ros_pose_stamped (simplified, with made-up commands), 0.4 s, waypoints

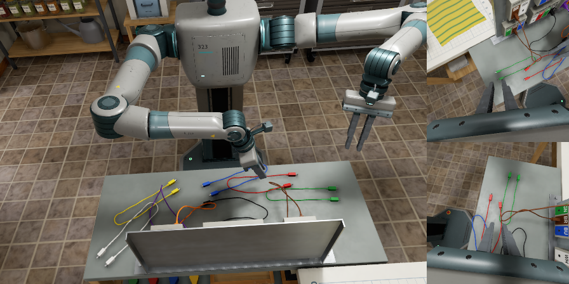R 525 117 109, -1 37 -93, 100 2 -1, 22. L 528 391 225, 29 -10 -95, -34 -94 0, 22. Base. Camera 1130 -25 1002, -64 -1 -77, 4 100 -5
right_pose: {position: {x: 0.5247, y: 0.1166, z: 0.1087}, orientation: {x: -0.687, y: -0.702, z: -0.129, w: 0.137}}
right_gripper: {position: 0.0217}
left_pose: {position: {x: 0.5276, y: 0.3914, z: 0.2252}, orientation: {x: 0.973, y: -0.172, z: 0.153, w: 0.027}}
left_gripper: {position: 0.0218}
base: {forward: 0.0000, left: 0.0000, turn_left: 0.000}

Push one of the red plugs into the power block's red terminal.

right_pose: {position: {x: 0.5258, y: 0.2104, z: 0.0687}, orientation: {x: -0.577, y: -0.760, z: -0.180, w: 0.239}}
left_pose: {position: {x: 0.5277, y: 0.3911, z: 0.2252}, orientation: {x: 0.973, y: -0.172, z: 0.153, w: 0.027}}
base: {forward: -0.0001, left: 0.0000, turn_left: 0.000}
